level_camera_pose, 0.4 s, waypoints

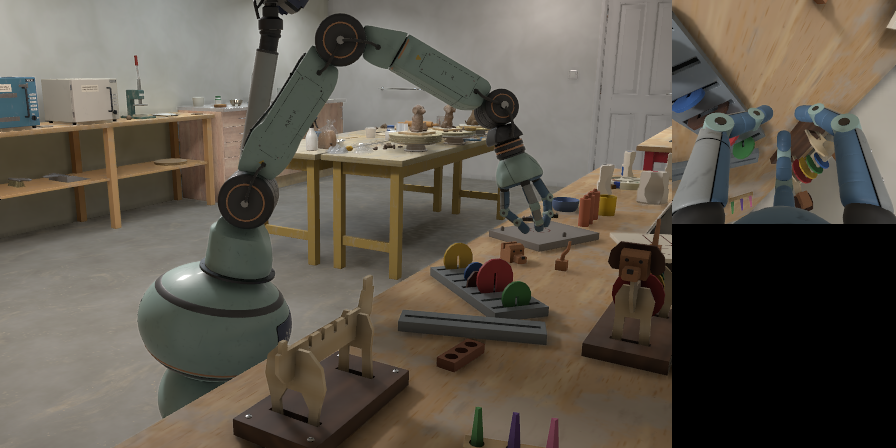R 412 316 1300, 33 92 -19, 77 -38 -51, 30, tips 0 -23 146, 20 12 146, -20 11 146. Base. Camera 452, 0 23 97, 100 0 0
R603579575533592481577462449030t500500500i500500500m500500500 B500500500

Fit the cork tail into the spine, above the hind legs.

R628585605518598489582479447030t500501500
